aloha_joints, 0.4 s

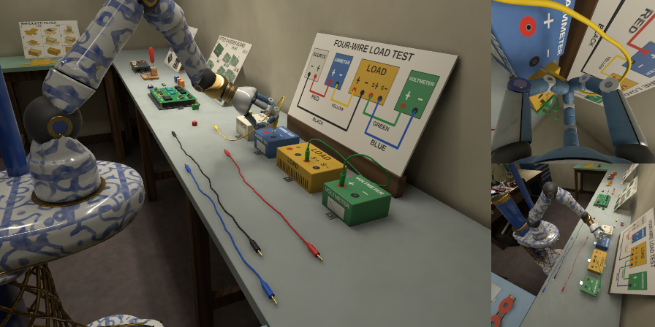R joints -15 36 15 108 -106 56 138, 659 91 129, 79 -43 -43, 38 -20 90, 6, tips 0 -16 128, 7 -5 135, -7 -5 135. Torso joints 513. Base. Camera 137 -855 474, 36 83 -43, 92 -40 0
[-0.260, 0.637, 0.255, 1.885, -1.852, 0.980, 2.406, 0.04, 0.000, -0.016, 0.128, 0.007, -0.005, 0.135, -0.007, -0.005, 0.135, 0.513, 0.000, 0.000, 0.000]

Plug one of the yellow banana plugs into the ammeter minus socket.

[-0.266, 0.668, 0.247, 1.890, -1.895, 0.995, 2.463, 0.13, 0.000, -0.009, 0.125, -0.019, -0.011, 0.112, 0.018, -0.011, 0.112, 0.513, 0.000, 0.000, 0.000]
